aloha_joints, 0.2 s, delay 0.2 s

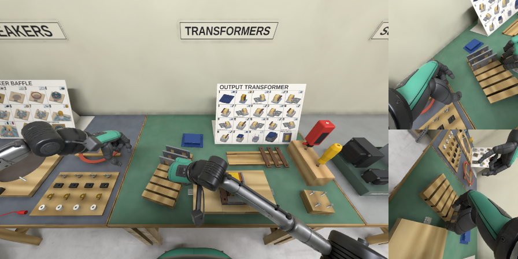R joints 18 25 -53 122 20 -69 -21, 355 41 86, 36 -9 -93, 23 97 -1, 25, tips 15 19 124, 15 75 125, 6 43 74, -10 40 66, -21 39 59. L joints -10 76 0 131 62 -52 31, 397 244 169, -4 -17 -98, -97 26 -1, 26, tips 15 -18 125, 15 -75 126, 6 -43 74, -10 -40 66, -22 -39 60. Torso joints 343. Base. Head 0 42. Camera 100 0 584, 72 0 -70, 0 -100 0
[-0.170, 1.319, -0.009, 2.279, 1.086, -0.907, 0.534, 0.27, 0.015, -0.018, 0.125, 0.015, -0.075, 0.126, 0.006, -0.043, 0.074, -0.010, -0.040, 0.066, -0.022, -0.039, 0.060, 0.319, 0.428, -0.925, 2.133, 0.354, -1.202, -0.371, 0.26, 0.015, 0.019, 0.124, 0.015, 0.075, 0.125, 0.006, 0.043, 0.074, -0.010, 0.040, 0.066, -0.021, 0.039, 0.059, 0.343, 0.000, 0.000, 0.000, -0.003, 0.733]

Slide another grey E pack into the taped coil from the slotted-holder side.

[-0.170, 1.319, -0.009, 2.279, 1.085, -0.907, 0.535, 0.27, 0.015, -0.018, 0.125, 0.015, -0.075, 0.126, 0.006, -0.043, 0.074, -0.010, -0.040, 0.066, -0.021, -0.039, 0.060, 0.292, 0.350, -1.065, 2.060, -0.088, -1.103, -0.322, 0.26, 0.015, 0.019, 0.124, 0.015, 0.074, 0.125, 0.007, 0.043, 0.074, -0.010, 0.041, 0.066, -0.021, 0.039, 0.059, 0.343, 0.000, 0.000, 0.000, -0.003, 0.733]
